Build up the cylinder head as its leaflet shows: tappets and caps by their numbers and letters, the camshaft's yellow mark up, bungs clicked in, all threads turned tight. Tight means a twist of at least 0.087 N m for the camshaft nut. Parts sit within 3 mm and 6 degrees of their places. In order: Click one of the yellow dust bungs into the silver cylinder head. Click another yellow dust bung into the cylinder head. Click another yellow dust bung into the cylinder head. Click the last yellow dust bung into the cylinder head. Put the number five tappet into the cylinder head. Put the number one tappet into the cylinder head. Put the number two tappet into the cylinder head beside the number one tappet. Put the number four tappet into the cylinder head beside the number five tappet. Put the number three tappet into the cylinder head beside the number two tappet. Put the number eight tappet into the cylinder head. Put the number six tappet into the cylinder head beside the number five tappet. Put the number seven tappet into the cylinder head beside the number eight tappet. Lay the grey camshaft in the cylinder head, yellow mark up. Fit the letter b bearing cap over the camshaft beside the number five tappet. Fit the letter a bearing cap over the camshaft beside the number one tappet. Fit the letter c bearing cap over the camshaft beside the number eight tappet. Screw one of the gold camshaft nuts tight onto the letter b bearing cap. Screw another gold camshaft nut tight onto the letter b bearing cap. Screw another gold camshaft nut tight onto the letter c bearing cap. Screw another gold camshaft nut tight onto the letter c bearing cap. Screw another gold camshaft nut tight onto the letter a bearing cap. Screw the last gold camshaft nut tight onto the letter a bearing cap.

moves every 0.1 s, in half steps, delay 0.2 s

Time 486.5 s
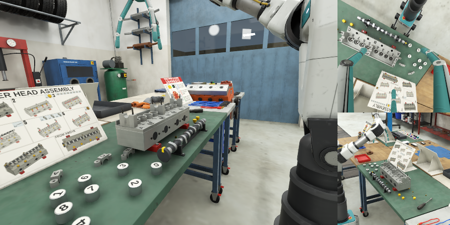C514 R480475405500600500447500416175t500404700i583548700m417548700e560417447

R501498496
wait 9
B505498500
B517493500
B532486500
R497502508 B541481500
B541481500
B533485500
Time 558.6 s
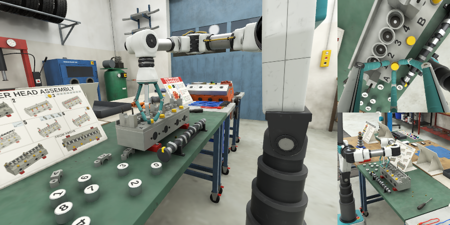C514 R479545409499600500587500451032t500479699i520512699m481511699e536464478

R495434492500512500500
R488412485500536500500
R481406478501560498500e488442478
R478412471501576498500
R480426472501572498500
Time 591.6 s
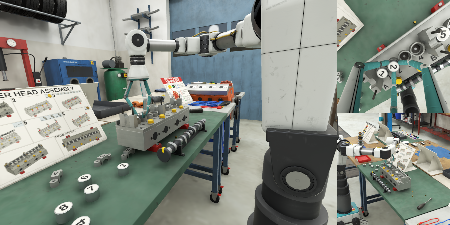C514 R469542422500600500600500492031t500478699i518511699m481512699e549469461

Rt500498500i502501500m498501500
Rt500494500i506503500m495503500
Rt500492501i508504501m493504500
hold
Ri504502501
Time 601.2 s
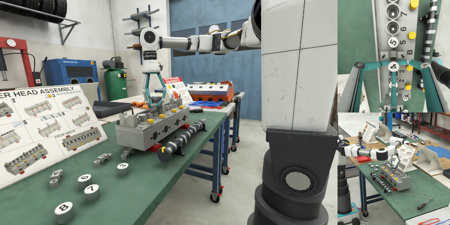C514 R481536441501600500551500414030t500479699i518510699m481511699e566467464

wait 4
R499508497
R499518497
R499528497
R499526497
R501516498
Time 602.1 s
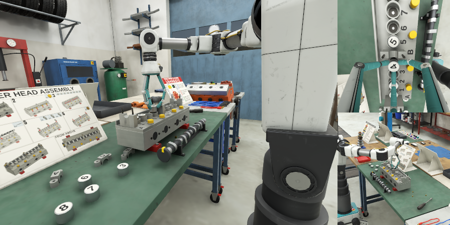C514 R480538441501600500551500414030t500479699i518510699m481511699e565467464

Rt500509498m513491495
R501500498
hold
Rt500511497i487491495m515491495
Rt500509497i490493496m512493496
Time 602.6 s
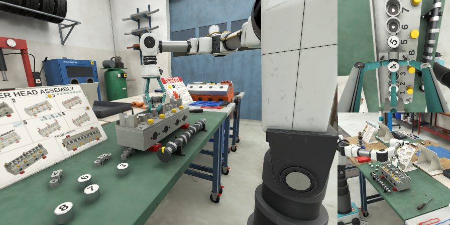C514 R480541441501600500551500414030t500479699i518510699m481510699e565469464

Rt500503499i497498499m504498499
Rt500499500i501500500m499500500
Rt500499500i502501500m499501500
Rt500498500m499501500
Rt500498500i503501500m499501500
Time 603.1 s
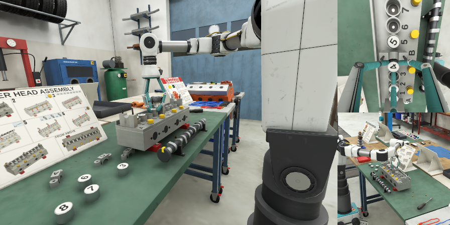C514 R480542441501600500551500414032t500477699i518511699m479511699e565469464

Rt500497500i504501500m498501500
Ri505501500
Ri506501501
hold
R501494498i505500501
R501474496
R498448489
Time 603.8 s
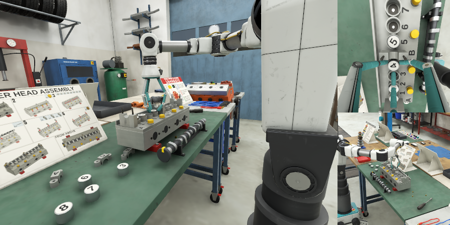C514 R480541441501600500551500414040t500474699i522514699m477513699e565469464

R489426455500498500500i503498500
R480420413500496500500t500499500i501500500e456464490
R469430372i499501500m500501500e426464482
R464444350500494500500m499501500e411466475
R463460342501494498500
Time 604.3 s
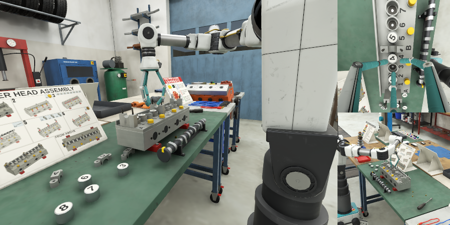C514 R479532435500600500551500414042t500473699i525513699m477513699e562465464

R463470337500492500500
R461484336500492500500
R461498336
R463522342497494501500
R467548349497492501500
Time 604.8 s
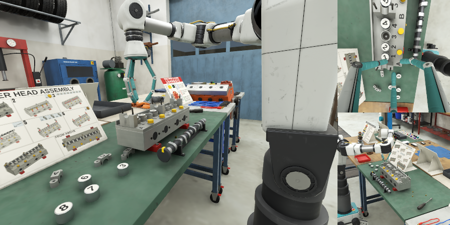C514 R471523402500600501555501417043t500473699i524514699m476514699e539458456

R472584372e411536439
R477612396499494502500
R485634428499494502500
R491638456
R496618476499496502500
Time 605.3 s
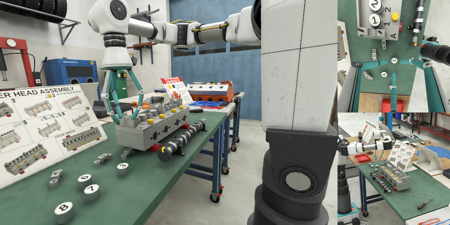C514 R463535372501600501559500419043t500473699i524514699m476514699e516463442

R499588490
R501548496
R501522498
hold
hold
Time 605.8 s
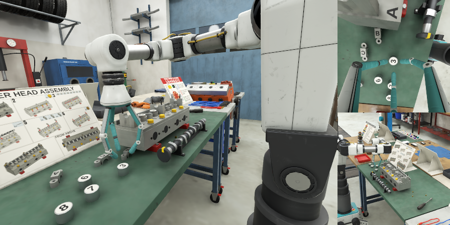C514 R462559367500600500561500421043t500473699i524514699m476514699e512475439

hold
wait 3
R501520496t500494500i504502500m496503500
R499542497
R499558497
R499556497
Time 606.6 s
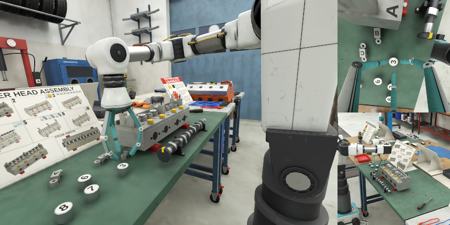C514 R462560367500600500561500421045t500471699i525514699m475514699e512476439

R499538497
hold
hold
hold
R502500497t500502500i498499500m502498500
